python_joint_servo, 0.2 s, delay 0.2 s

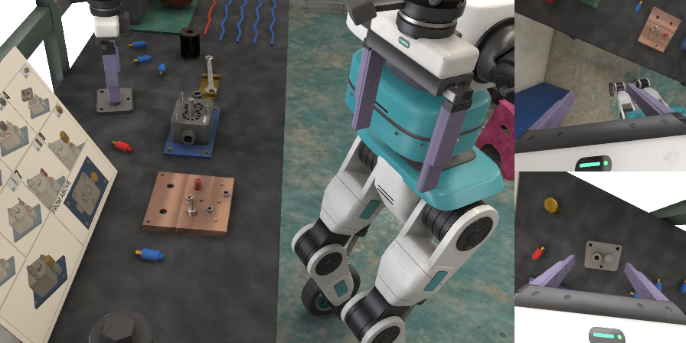R joints 99 47 -105 65 -81 85 -148, 564 -389 62, 0 0 -100, -27 -96 0, 121. L joints -24 125 53 103 127 -103 41, 370 310 305, 0 0 -100, 0 -100 0, 128. Torso joints 341. Base. Camera 802 740 727, -37 -68 -63, -90 44 6
right.servo_j([1.730, 0.825, -1.841, 1.140, -1.408, 1.480, -2.578])
right.gripper.move(0.121)
left.servo_j([-0.426, 2.180, 0.932, 1.800, 2.218, -1.797, 0.709])
left.gripper.move(0.128)
torso.move(0.341)
base.move(0.000, 0.000, 0.000)

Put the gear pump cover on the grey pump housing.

right.servo_j([1.721, 0.824, -1.838, 1.109, -1.408, 1.477, -2.615])
